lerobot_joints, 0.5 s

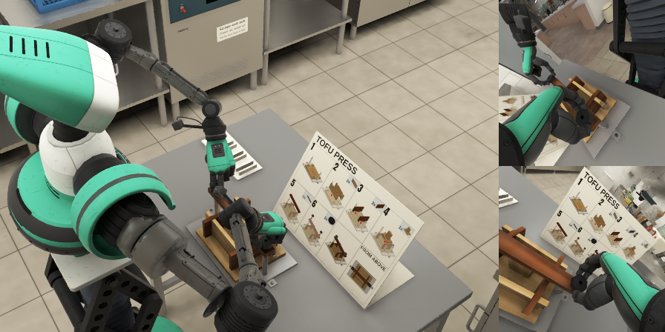R joints 51 70 -83 133 23 -65 77, 371 -192 156, 0 1 -100, 100 0 0, 29, tips 15 25 124, 24 69 126, 6 69 125, -10 43 56, -22 42 51. L joints 90 40 -117 99 126 -46 -76, 370 60 155, 0 1 -100, 37 93 1, 28, tips 15 -25 124, 25 -68 125, 7 -69 125, -10 -43 56, -22 -42 51. Torso joints 439. Base. Camera -219 -974 1409, 40 59 -70, 83 -56 1
{"right_j1.pos": 50.7, "right_j2.pos": 70.0, "right_j3.pos": -82.6, "right_j4.pos": 132.6, "right_j5.pos": 23.1, "right_j6.pos": -64.7, "right_j7.pos": 77.3, "right_grip.pos": 30, "right_thumb_x.pos": 14.7, "right_thumb_y.pos": 25.5, "right_thumb_z.pos": 124.1, "right_index_x.pos": 24.2, "right_index_y.pos": 69.4, "right_index_z.pos": 125.6, "right_middle_x.pos": 5.6, "right_middle_y.pos": 68.7, "right_middle_z.pos": 125.4, "right_ring_x.pos": -10.1, "right_ring_y.pos": 43.2, "right_ring_z.pos": 55.7, "right_little_x.pos": -21.9, "right_little_y.pos": 41.7, "right_little_z.pos": 50.9, "left_j1.pos": 90.3, "left_j2.pos": 39.7, "left_j3.pos": -117.5, "left_j4.pos": 98.7, "left_j5.pos": 126.3, "left_j6.pos": -46.1, "left_j7.pos": -76.1, "left_grip.pos": 30, "left_thumb_x.pos": 15.0, "left_thumb_y.pos": -25.3, "left_thumb_z.pos": 124.2, "left_index_x.pos": 24.6, "left_index_y.pos": -68.0, "left_index_z.pos": 125.2, "left_middle_x.pos": 6.7, "left_middle_y.pos": -69.5, "left_middle_z.pos": 124.9, "left_ring_x.pos": -10.1, "left_ring_y.pos": -43.3, "left_ring_z.pos": 55.8, "left_little_x.pos": -21.8, "left_little_y.pos": -42.0, "left_little_z.pos": 51.1, "t1.pos": 438.9, "forward.pos": 0.0, "left.pos": 0.0, "turn_left.pos": 0.0}

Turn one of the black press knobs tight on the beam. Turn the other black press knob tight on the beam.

{"right_j1.pos": 46.7, "right_j2.pos": 47.2, "right_j3.pos": -75.2, "right_j4.pos": 122.6, "right_j5.pos": 25.7, "right_j6.pos": -111.3, "right_j7.pos": 121.9, "right_grip.pos": 14, "right_thumb_x.pos": 18.5, "right_thumb_y.pos": 45.2, "right_thumb_z.pos": 119.1, "right_index_x.pos": 22.8, "right_index_y.pos": 59.0, "right_index_z.pos": 123.3, "right_middle_x.pos": 6.1, "right_middle_y.pos": 58.6, "right_middle_z.pos": 122.3, "right_ring_x.pos": -10.2, "right_ring_y.pos": 43.5, "right_ring_z.pos": 55.6, "right_little_x.pos": -21.2, "right_little_y.pos": 40.8, "right_little_z.pos": 51.6, "left_j1.pos": 86.6, "left_j2.pos": 21.1, "left_j3.pos": -112.9, "left_j4.pos": 78.2, "left_j5.pos": 126.5, "left_j6.pos": -82.5, "left_j7.pos": -120.7, "left_grip.pos": 14, "left_thumb_x.pos": 13.9, "left_thumb_y.pos": -44.3, "left_thumb_z.pos": 119.0, "left_index_x.pos": 23.0, "left_index_y.pos": -58.7, "left_index_z.pos": 122.9, "left_middle_x.pos": 6.3, "left_middle_y.pos": -59.5, "left_middle_z.pos": 121.6, "left_ring_x.pos": -10.2, "left_ring_y.pos": -43.6, "left_ring_z.pos": 55.5, "left_little_x.pos": -21.4, "left_little_y.pos": -42.0, "left_little_z.pos": 51.2, "t1.pos": 439.5, "forward.pos": -0.1, "left.pos": 0.1, "turn_left.pos": 0.0}
